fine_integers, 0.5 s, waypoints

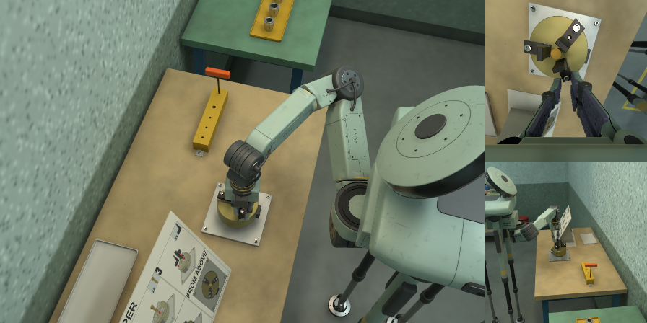R 515 11 130, 0 0 -100, -98 -21 0, 17. Base. Camera 349 616 1351, 14 -52 -84, -96 -29 1
51480,1148,13042,-24395,19745,-8,1659,0,0,0

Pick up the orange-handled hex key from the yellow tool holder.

54052,-4064,19162,-24230,19977,92,6305,-17,-9,-1
